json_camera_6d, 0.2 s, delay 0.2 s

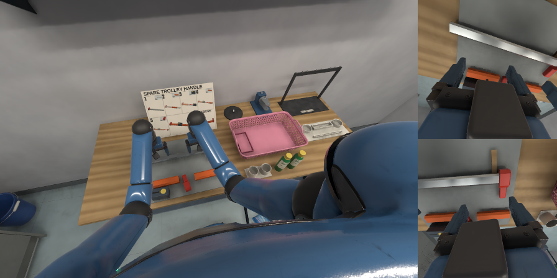R -53 45 845, 0 57 82, 94 -27 19, 94. L -265 85 818, 0 57 82, 94 -27 19, 94. Base. Head -19 55. Camera 852, 0 -57 -82
{"right": {"position": [-0.053, 0.045, 0.845], "rotation": [-0.332, -0.775, 0.537, 0.943, -0.273, 0.189], "gripper": 0.094}, "left": {"position": [-0.265, 0.085, 0.818], "rotation": [-0.332, -0.775, 0.537, 0.943, -0.273, 0.189], "gripper": 0.094}, "base": [0.000, 0.000, 0.000], "head": [-0.339, 0.965]}

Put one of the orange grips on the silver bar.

{"right": {"position": [-0.053, 0.045, 0.844], "rotation": [-0.332, -0.776, 0.536, 0.943, -0.273, 0.189], "gripper": 0.094}, "left": {"position": [-0.264, 0.085, 0.817], "rotation": [-0.332, -0.776, 0.536, 0.943, -0.273, 0.190], "gripper": 0.094}, "base": [0.045, -0.006, -0.074], "head": [-0.339, 0.965]}
